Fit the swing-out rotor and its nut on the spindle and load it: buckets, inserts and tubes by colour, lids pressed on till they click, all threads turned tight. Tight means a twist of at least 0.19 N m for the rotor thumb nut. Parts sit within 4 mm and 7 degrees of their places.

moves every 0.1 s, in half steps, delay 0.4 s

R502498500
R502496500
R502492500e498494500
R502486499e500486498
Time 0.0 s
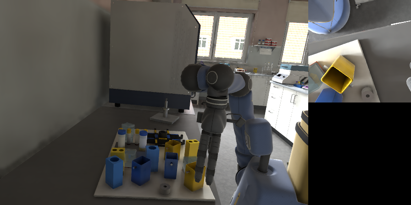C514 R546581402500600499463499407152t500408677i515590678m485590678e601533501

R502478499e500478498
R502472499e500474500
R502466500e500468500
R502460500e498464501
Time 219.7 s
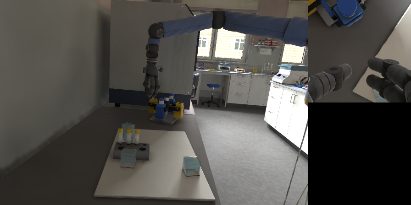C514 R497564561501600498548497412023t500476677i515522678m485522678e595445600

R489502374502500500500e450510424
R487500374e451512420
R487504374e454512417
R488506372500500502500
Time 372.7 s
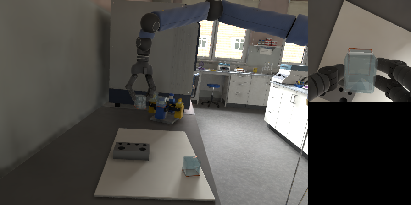C514 R488559518499600500594500535040t500468676i515532677m485531678e580439570

R578490595500528498500
R578494595499528498500
R578496597500528498500
R576496594500528498500e576514578
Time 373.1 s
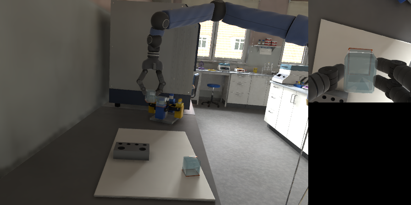C514 R501555536499600500598501519040t500468676i515532677m485531678e592436589

R578498595500528498500e579512573
R578498597500528498500
R578498597500528498500
R576500596500528498500
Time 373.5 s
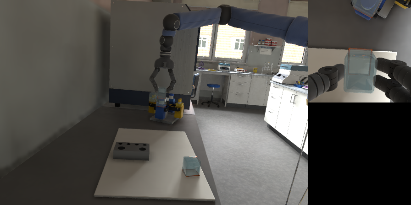C514 R519554559499600500600501495040t500468676i515532677m485531678e613439614

R573506590500526500500
R569510582502524500500e577530547
R551512560502518499500
R530512536500512498500
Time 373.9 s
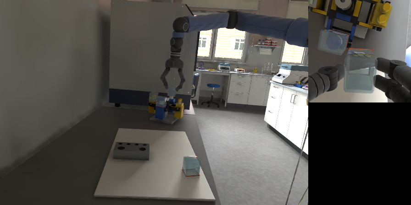C514 R536554581500600500596500474040t500468676i515532677m485531678e633444630

R513508515
hold
R503496497502500499500
hold
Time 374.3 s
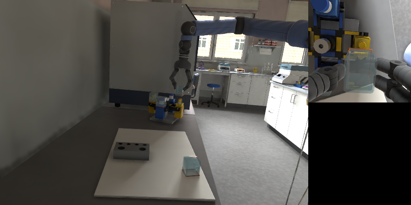C514 R548557596499600500591500459040t500468676i515532677m485531678e647450638

R502498499
R504514501501498502500
R504530499501496502500
R504544499
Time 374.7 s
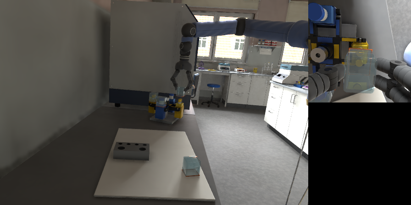C514 R549558598500600500591500458040t500468676i515532677m485531678e647450638

R502548499500498500500
R502540499e492508498
R503524497
R503508497
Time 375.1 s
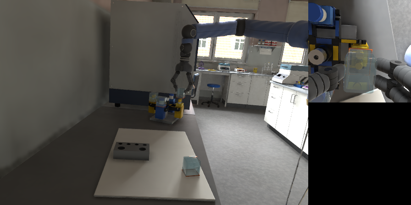C514 R550563598500600501591501459040t500468676i515532677m485531678e646452638

hold
hold
R502504499
R500510498
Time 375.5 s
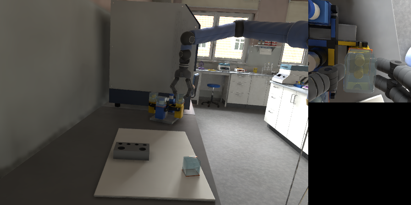C514 R550571598500600501592500460040t500468676i515532677m485531678e645453637

R500510498500498502500
R503506497
R505506497
R502506499
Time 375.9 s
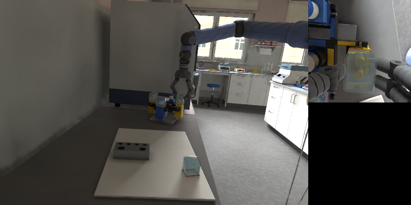C514 R550572598500600501592501460040t500468676i515532677m485531678e645453638

R500506498
R500512498
R502516499
R502518500
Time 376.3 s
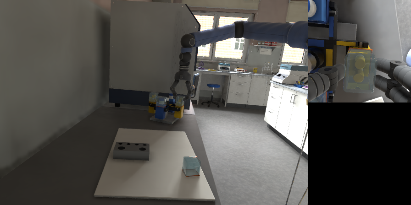C514 R550574598499600501592501461040t500468676i515532677m485531678e645455638

hold
R504516499m500481496
hold
hold
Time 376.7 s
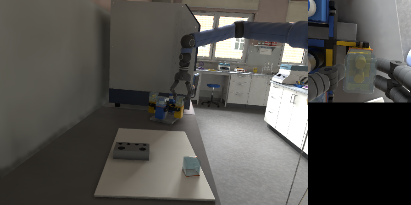C514 R549575598499600501592501460040t500469675i515531677m485531677e645455638

R504508499
R504500499
R504494499
R504492499
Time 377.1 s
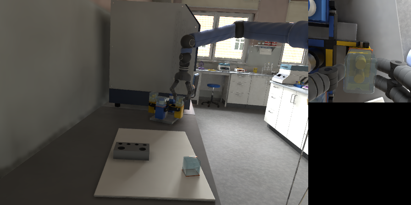C514 R549575598499600500592501460040t500469675i515532677m485531677e645455637

R502492499
R503492497
hold
hold
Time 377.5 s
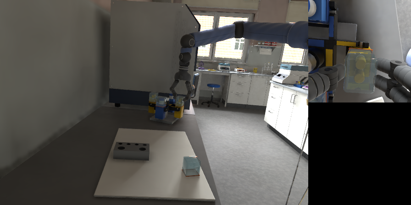C514 R549574599499600500592501460040t500469675i515532677m485532678e645455638

hold
R501494496
R499496496
R499498496
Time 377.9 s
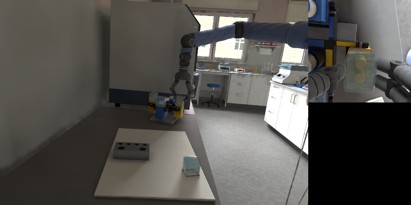C514 R550574598499600501592501461040t500469675i515532677m485532678e645455638

R501500496t500517495i500486497m500485496
Rt500506499i500495499m500495499
Rt500499500i500501500m500501500
Rt500498500i500502500m500502500
Rt500497500i500503500m500503500
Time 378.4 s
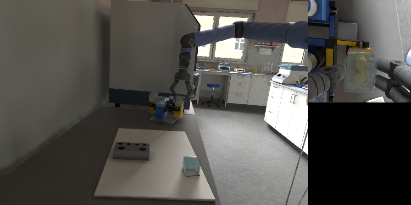C514 R549574598499600501592501461040t500469675i515532677m485532678e645455638

hold
hold
hold
R504474493500502500500
R503452486
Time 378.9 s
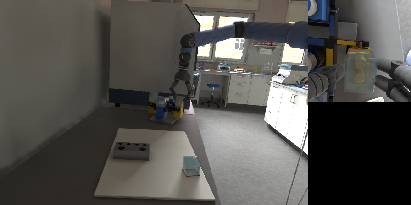C514 R549575598499600501592501461047t500465676i515535678m485534678e645455638

R502446467500506500500m500502500e490478491
R501456445500510498500t500496500i500503500m500505500
R498470415500514498500
R497486394500518500500t500496501m500503500
